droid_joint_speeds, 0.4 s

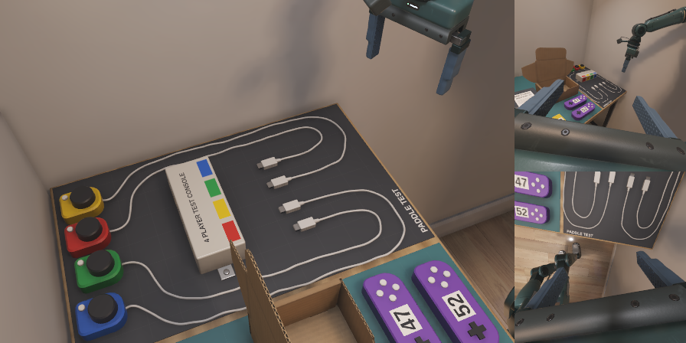R joints -7 122 -15 115 113 -58 16, 341 -440 258, 0 0 -100, 0 -100 0, 110. L joints 10 22 -2 129 -90 70 -37, 381 69 354, 25 -96 -12, -97 -25 1, 110. Torso joints 486. Base. Camera 889 -165 711, -43 -48 -76, -71 70 -4

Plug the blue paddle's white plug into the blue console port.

[0.05, 0.00, -0.05, 0.01, 0.00, 0.01, -0.02, 0.00, 0.00, 0.00, -0.01, 0.03, -0.02, 0.00, 0.02, 0.00, 0.000, 0.181, 0.122, -0.174]
